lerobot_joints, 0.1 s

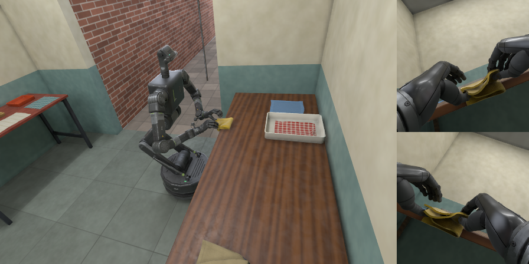R joints 15 38 -71 111 -98 -57 125, 396 -45 25, 86 40 -32, 35 0 94, 0, tips 15 44 122, 18 60 126, 4 57 125, -13 50 122, -28 52 109. L joints 11 37 -66 112 -101 -54 125, 394 47 28, 86 -39 -32, -34 0 -94, 34, tips 15 -22 125, 21 -71 126, 4 -72 126, -13 -72 122, -28 -74 109. Torso joints 251. Base. Camera 829 -1388 986, -33 74 -58, 94 31 -13
{"right_j1.pos": 15.5, "right_j2.pos": 38.0, "right_j3.pos": -71.4, "right_j4.pos": 111.2, "right_j5.pos": -97.9, "right_j6.pos": -57.1, "right_j7.pos": 125.5, "right_grip.pos": 0, "right_thumb_x.pos": 14.7, "right_thumb_y.pos": 43.5, "right_thumb_z.pos": 122.4, "right_index_x.pos": 17.6, "right_index_y.pos": 59.9, "right_index_z.pos": 126.4, "right_middle_x.pos": 4.2, "right_middle_y.pos": 57.5, "right_middle_z.pos": 125.4, "right_ring_x.pos": -12.7, "right_ring_y.pos": 50.0, "right_ring_z.pos": 121.6, "right_little_x.pos": -27.7, "right_little_y.pos": 51.9, "right_little_z.pos": 109.1, "left_j1.pos": 10.6, "left_j2.pos": 36.7, "left_j3.pos": -65.6, "left_j4.pos": 112.1, "left_j5.pos": -100.6, "left_j6.pos": -53.7, "left_j7.pos": 125.0, "left_grip.pos": 36, "left_thumb_x.pos": 14.6, "left_thumb_y.pos": -22.0, "left_thumb_z.pos": 124.5, "left_index_x.pos": 20.9, "left_index_y.pos": -71.3, "left_index_z.pos": 125.8, "left_middle_x.pos": 3.7, "left_middle_y.pos": -71.7, "left_middle_z.pos": 125.6, "left_ring_x.pos": -12.5, "left_ring_y.pos": -71.9, "left_ring_z.pos": 121.7, "left_little_x.pos": -27.8, "left_little_y.pos": -74.3, "left_little_z.pos": 109.3, "t1.pos": 251.2, "forward.pos": 0.0, "left.pos": 0.0, "turn_left.pos": 0.0}

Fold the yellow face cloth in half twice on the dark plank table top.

{"right_j1.pos": 15.5, "right_j2.pos": 38.0, "right_j3.pos": -71.4, "right_j4.pos": 111.2, "right_j5.pos": -97.9, "right_j6.pos": -57.1, "right_j7.pos": 125.5, "right_grip.pos": 0, "right_thumb_x.pos": 19.3, "right_thumb_y.pos": 71.8, "right_thumb_z.pos": 107.4, "right_index_x.pos": 19.9, "right_index_y.pos": 36.4, "right_index_z.pos": 116.9, "right_middle_x.pos": 4.9, "right_middle_y.pos": 47.2, "right_middle_z.pos": 120.3, "right_ring_x.pos": -12.7, "right_ring_y.pos": 49.9, "right_ring_z.pos": 121.7, "right_little_x.pos": -27.6, "right_little_y.pos": 51.9, "right_little_z.pos": 109.1, "left_j1.pos": 9.8, "left_j2.pos": 37.0, "left_j3.pos": -66.0, "left_j4.pos": 112.7, "left_j5.pos": -101.2, "left_j6.pos": -54.2, "left_j7.pos": 124.7, "left_grip.pos": 41, "left_thumb_x.pos": 14.6, "left_thumb_y.pos": -19.3, "left_thumb_z.pos": 124.5, "left_index_x.pos": 20.9, "left_index_y.pos": -73.8, "left_index_z.pos": 125.8, "left_middle_x.pos": 3.7, "left_middle_y.pos": -73.2, "left_middle_z.pos": 125.6, "left_ring_x.pos": -12.5, "left_ring_y.pos": -74.5, "left_ring_z.pos": 121.7, "left_little_x.pos": -27.9, "left_little_y.pos": -75.8, "left_little_z.pos": 109.3, "t1.pos": 251.2, "forward.pos": 0.2, "left.pos": 0.0, "turn_left.pos": 0.0}
